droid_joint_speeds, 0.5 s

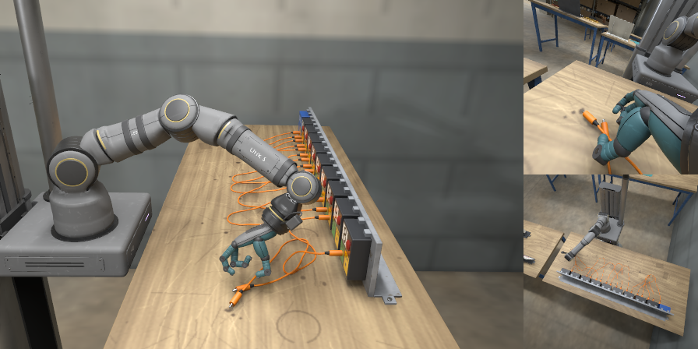R joints -12 62 -46 67 11 95 171, 442 -190 896, -6 -42 -91, -98 20 -3, 27, tips 13 12 91, 13 67 91, 6 37 62. Torso joints 539. Base. Camera 440 -879 1422, 4 92 -40, 100 -3 3

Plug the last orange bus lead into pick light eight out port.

[-0.14, 0.01, -0.06, 0.17, -0.09, -0.22, -0.02, 0.75, 0.003, 0.009, 0.000, 0.003, -0.010, 0.000, 0.000, 0.000, 0.000, 0.000, 0.000, 0.000, 0.000]
